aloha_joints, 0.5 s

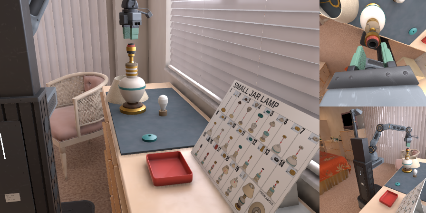R joints 68 21 83 0 76 167, 239 -446 370, 0 0 -100, -82 -57 0, 40. Torso joints 512. Base. Camera -1107 -350 498, 93 -16 -33, -17 -99 0
[1.188, 0.370, 1.453, 0.000, 1.323, 2.915, 0.42, 0.512, 0.000, 0.000, 0.000]

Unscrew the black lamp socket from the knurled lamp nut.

[1.189, 0.375, 1.469, 0.000, 1.303, 2.915, 0.42, 0.512, 0.000, 0.000, 0.000]
